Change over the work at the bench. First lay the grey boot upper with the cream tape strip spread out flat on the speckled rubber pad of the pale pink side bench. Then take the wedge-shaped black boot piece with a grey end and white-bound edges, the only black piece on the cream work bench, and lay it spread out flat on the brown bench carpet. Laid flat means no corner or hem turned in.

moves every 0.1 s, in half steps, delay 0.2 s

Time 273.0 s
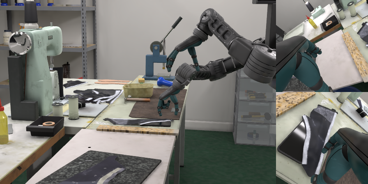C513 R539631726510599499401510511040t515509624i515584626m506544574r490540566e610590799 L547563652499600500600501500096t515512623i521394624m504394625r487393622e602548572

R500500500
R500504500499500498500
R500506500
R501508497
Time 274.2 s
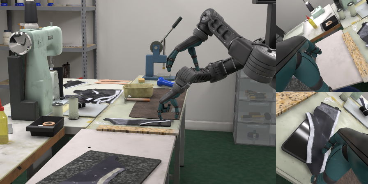C513 R540636724511599499401511511040t515509624i515584625m506544574r490540566e610592798 L547564652499600500600501500096t515512623i521394624m504394625r487393622e602548572

R501510494
R500498500
hold
R501500502i501500500
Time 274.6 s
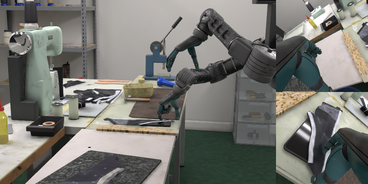C513 R540637723510599499401510512040t515509624i514584625m506544574r490540566e610593797 L547563652499600500600501500096t515512623i521394624m504394625r487393622e602548572

hold
hold
hold
R508506497502502506500
R516510492502502511500
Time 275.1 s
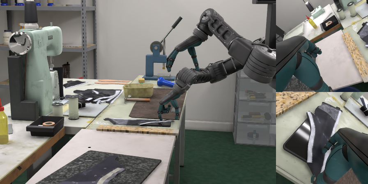C513 R540636724511599499401511511039t515510624i515584625m506544574r490540566e610593797 L547564652499600500600501500096t515512623i521394624m504394625r487393622e602548572

R524508489500500507500
R527506490
R530506491
R532506491500498500500
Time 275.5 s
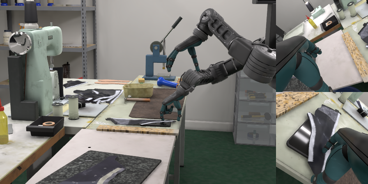C513 R543637722505600499401505512040t515510624i515585625m506544574r490540566e612594798 L547563652499600500600501500096t515512623i521394624m504394625r487393622e602548572

R535510492501498513500i501498500
R538516492504500528500i501497500
R541518493504500536500i501496500
R541518493504500536500
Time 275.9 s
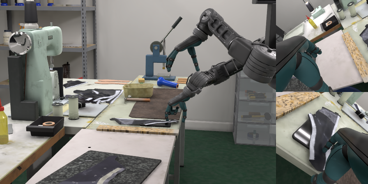C513 R549638721497600500401497512041t515510624i515587625m506544574r490540566e614596799 L547563652499600500600501500096t515512623i521394624m504394625r487393622e602548572

R538518492504500536500i500495501e528516511
R536520494502500537500i500494501
R535520495504500536500
R532520494504500536500i501493500
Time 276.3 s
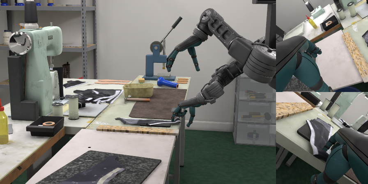C513 R555641720469595504406469512041t515509624i515587625m506544574r490540566e621600802 L547563652499600500600501500096t515512623i521394624m504394625r487393622e602548572

R525520494504498536500
R518520495503498534500i501493500
R511514498502500522500i500493500
hold
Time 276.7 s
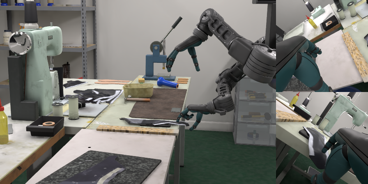C513 R560643719444583506418444510040t515509624i515586625m506544574r490540566e627604802 L547564652499600500600501500096t515512623i521394624m504394625r487393622e602548571

R504506500i500492500
Ri501491500
Rt500504500i501497500
R502500499502500506500i500499500
R499496498503500512500t500504500i500499500e495500496
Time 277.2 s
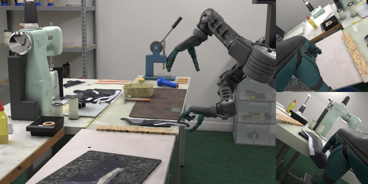C513 R560644719438578507422438510040t515509624i515586625m506544574r490540566e629606801 L547563652499600500600501500096t515512623i521394624m504394625r487393622e602548571

R495496496502500515500t500503500i500501500
R491498496502500518500t500503500i500501500
R493502497502500518500t500503500
R496502498504500517500t500503500
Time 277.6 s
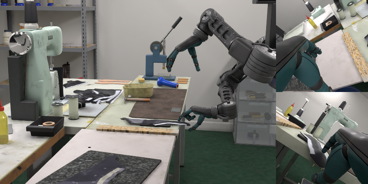C513 R560643718433573508427432509036t515514624i515586625m506544574r490540566e628607800 L548563652499600500600501500096t515512623i521394624m504394625r487393622e602548571

R495498496t500503500
R495496496t500503500
R493494497t500501500i500497500
R496496498t500505499i500492500m500500499r500500499
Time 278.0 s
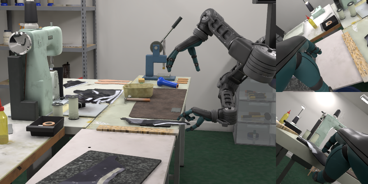C513 R558643718425565510435424507033t515517624i515587625m506544574r490540566e628608798 L548564652500600500600500500096t515512623i521394624m504394625r487393622e602548571

R497496499t500503500i500495500m500500501r500501500
R497494499i500495500m500500501r500500501
R500494500t500502500i500495500r500500501
R503496501t500503500i500495500
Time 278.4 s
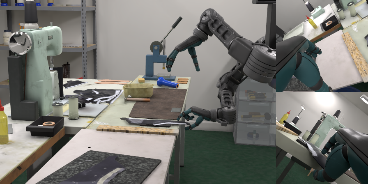C513 R557642717425565510435424507026t515521624i515581625m506544574r490540565e627608798 L547564652499600500600501500096t515512623i521394624m504394625r487393622e602548571

R504496500i500495500
R504496500t500503500i500495500
R504496500t500503500i500495500
R504494500t500503500i500495500
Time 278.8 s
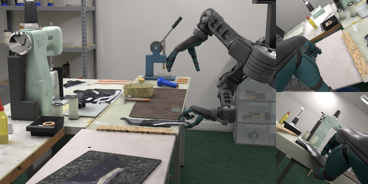C513 R558641717425565509435424507020t515524624i515575625m506544575r490540566e627608798 L547564652499600500600501500096t515512623i521394624m504394625r487393622e602548571

R504494500t500503500i500495500
R504496500t500503500i500495500
R504496500t500504500i500494500
R504496500i500494500
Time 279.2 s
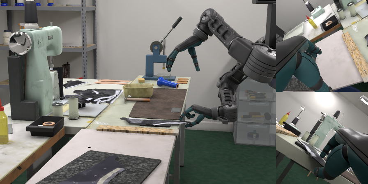C513 R558640717425565510435424507014t515527624i515569626m506544575r490540566e628608798 L547564652499600500600501500096t515512623i521394624m504394625r487393622e602548571

Rt499498500i500494500
R500498500i501493500
Ri501493500
Rt500499500i501493499
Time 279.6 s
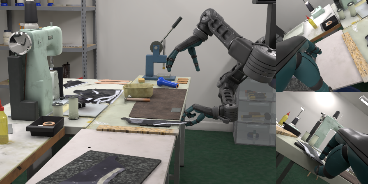C513 R559639717425566509435424507009t515530624i515563626m506544575r490540566e628608798 L547564652499600500600501500096t515512623i521394624m504394625r487393622e602548571

Ri501492499
hold
Ri501495499
Ri501495499
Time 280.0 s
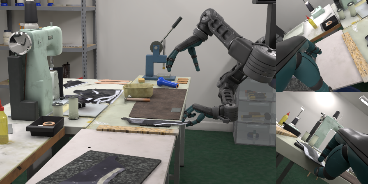C513 R559639717425565510435424507008t515527624i516555626m506544575r490540566e628608798 L547564652499600500600501500096t515512623i521394624m504394625r487393622e602548571

hold
Ri500496499
Rt500505499i500498499
Rt501511498i501493498m500500498r500500498
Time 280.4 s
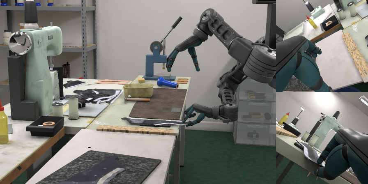C513 R559639717425565510435424507005t515527624i517550625m506544575r490540566e628608798 L547564652499600500600501500096t515512623i521394624m504394625r487393622e602548571

Rt501517496i502487495m500500497r500500497
Rt501516496i502487494m500500497r500500497
Rm500500497r500500497
R498496501500498500500t501514496m500500497r500500497
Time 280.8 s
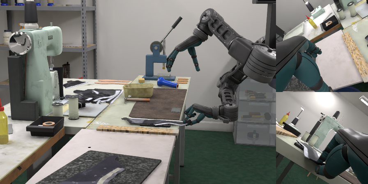C513 R559639717425565510435424507000t515532624i517548624m506544573r490540565e628608798 L547564652499600500600501500096t515512623i521394624m504394625r487393622e602548571

R488482503501494497500m500500497r500500497
R477462505501492494500m500500497r500500497e485470521
R465440508502488492500m500500497r500501497e480454532
R453426511502484489500m500500497r500501497e480444539
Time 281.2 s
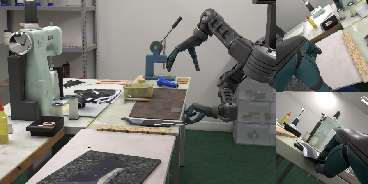C513 R558637717425566508434425506000t517534624i520548625m506544569r490540561e628607800 L548564652500600500600500500096t515512623i521394624m504394625r487393622e602548571

R446416513503480486500m500500497e484434541
R445410511502478485500m500500497r500501498e484428539
R445406511502478485500m500501498e484426534
R444406509502478485500r500501499e485428529
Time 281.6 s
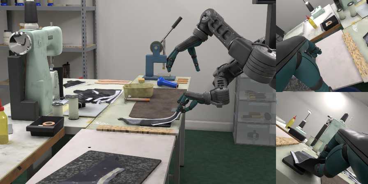C513 R549622719430572501428431497000t517534624i520548625m506544565r490541557e623595807 L547564652499600500600501500096t515512623i521394624m504394625r487393622e602548571

R443408511503478486500r500501500e486430523
R444408512503478486500
R444408512504480483500
R444408512504480483500
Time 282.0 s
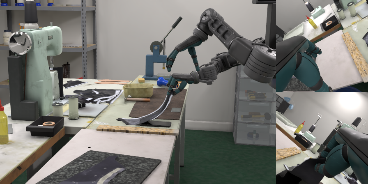C513 R537602721440579492422439483000t517534624i520548625m506545563r490543556e620579814 L547563652499600500600501500096t515512623i521394624m504394625r487393622e602548571

R445408514502478485500
R445408518503476482500
R447410524503474482500
R451418527504472483500
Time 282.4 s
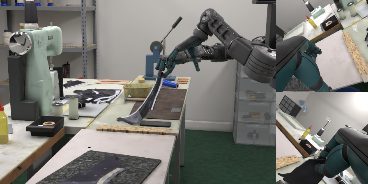C513 R525582723451586485420449469000t517534624i520548625m506545563r490543556e616566815 L547564652499600500600501500096t515512623i521394624m504394625r487393622e602548571

R464436525504468488500
R476454522503466493500
R482466523502464496500
R485468524503464498500
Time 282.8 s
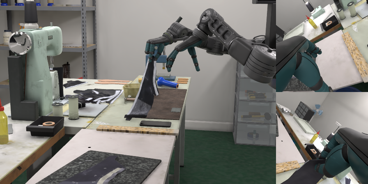C513 R516565729466591478423460450000t517534624i520548625m506545563r490543556e611556812 L547563652499600500600501500096t515512623i521394624m504394625r487393622e602548572

R486470526503464498500
R487474527505464497500
R489478528505464497500e475488476
R493480526503466498500
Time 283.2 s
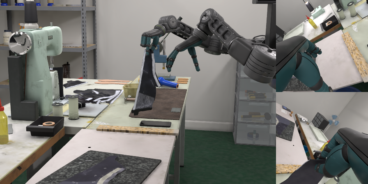C513 R513557734475593472438462431000t517534624i520548625m506545563r490543556e608555809 L547564652499600500600501500096t515512623i521394624m504394625r487393622e602548572

R496484524502472499500
R497488518502478499500
R498494511
hold
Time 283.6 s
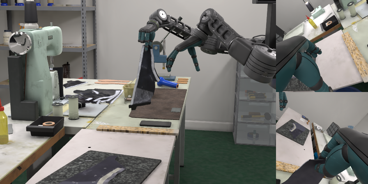C513 R511553739484593468457464417000t516534624i520548625m506545563r490543556e602553804 L547564652499600500600501500096t515512623i521394624m504394625r487393622e602548571

R500500500502500499500
hold
hold
hold
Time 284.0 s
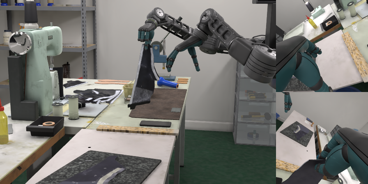C513 R511552741486594468461465415000t516534624i520548625m506545563r490543556e601553802 L547564652499600500600501500096t515512623i521394624m504394625r487393622e602548571

hold
hold
hold
hold
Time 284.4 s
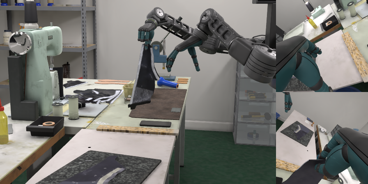C513 R511552741486594468461466415000t516534624i520548625m506545563r490543556e601552802 L547564652499600500600501500096t515512623i521394624m504394625r487393622e602548571

hold
R520516494
R541534493
R549556514498500501500
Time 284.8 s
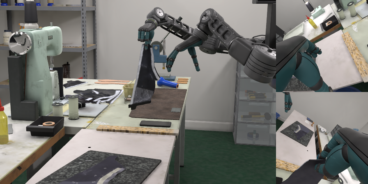C513 R511552741486594468461466415000t516534624i520548625m506545563r490543556e601552802 L547564652499600500600501500096t515512623i521394624m504394625r487393622e602548571

R545570538
R532578558497500502500e556530547
R521578567496500500500e554526539
R516576570496500500500e549522533
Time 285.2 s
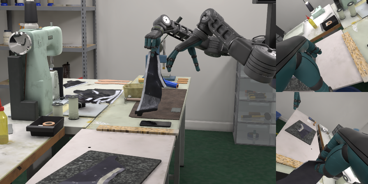C513 R520563743485594468461465415000t516534624i520548625m506545563r490543556e610559811 L547564652500600500600500500096t515512623i521394624m504394625r487393622e602548571

R516576570
R517576572498500501500
R517576572496500500500
R517578572496500500500
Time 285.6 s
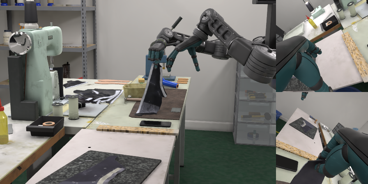C513 R525579758484593466462462416000t516534624i520548625m506545563r490543556e622564819 L547564652499600500600501500096t515512623i521394624m504394625r487393622e602548572

R516578570
R516576570498500501500
R516576570497500502500
R517576572497500502500e518508505
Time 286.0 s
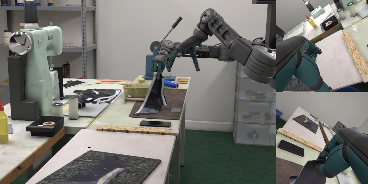C513 R529596774483591463462460417000t516534624i520548625m506545563r490543556e630568823 L547563652499600500600501500096t515512623i521394624m504394625r487393622e602548572

R516578570497500499500
R516576570497500499500
R518576569497500502500
R519570571497500502500
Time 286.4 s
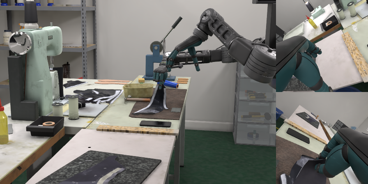C513 R533612789482590461463457418000t516534624i520548625m506545563r490543556e634571824 L547563652499600500600501500096t515512623i521394624m504394625r487393622e602548571

R519564574496500500500
R517550567496500500500
R514536560497500502500
R511526547497500502500
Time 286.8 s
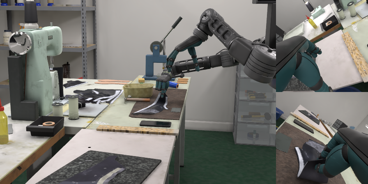C513 R536627805481588458463453420000t516534624i520548625m506545563r490543556e633577822 L547564652499600500600501500096t515512623i521394624m504394625r487393622e602548571

R509518532496500500500
R505508518
hold
hold
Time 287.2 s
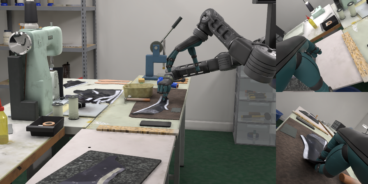C513 R539634815479586454464450421000t516534624i520548625m506545563r490543556e629580818 L547564652499600500600501500096t515512623i521394624m504394625r487393622e602548571

hold
R499498503t500510497i499489495m500500501
R502498506t499496500i497506501m500499505r500499504
R505498511t500481501i497527502m500500506r500499505
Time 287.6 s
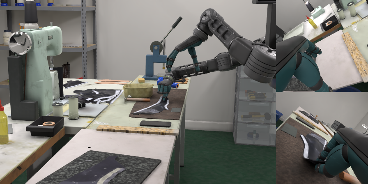C513 R539634816479586454464450421000t516534624i520548625m506545563r490543556e628581818 L547564652499600500600501500096t515512623i521394624m504394625r487393622e602548571

R507498515t501476501i498537501m500498508r500497507
R508498521i498529499m500500507r500498507
R513500527t499482499i499513498
R520494532t499483499
